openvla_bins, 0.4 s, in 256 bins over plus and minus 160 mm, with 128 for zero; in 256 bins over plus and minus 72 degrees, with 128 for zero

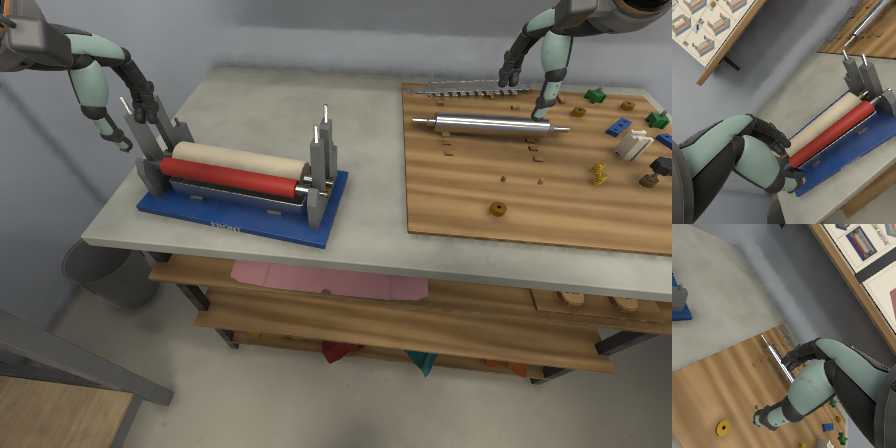R 230 -160 379, 5 62 78, -10 -78 62, 67, tips 13 0 104, 18 79 106, 4 78 105. L -218 -106 335, 0 62 78, -11 78 -62, 36, tips 13 -15 105, 18 -64 105, 3 -63 105. Base. Head 0 34. Camera 399, 0 -62 -78

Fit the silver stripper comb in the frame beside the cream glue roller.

128 128 128 128 128 128 211 128 128 128 128 128 128 128 128 128 128 128 128 128 128 128 116 128 128 128 128 128 128 128 128 128 206 127 123 128 128
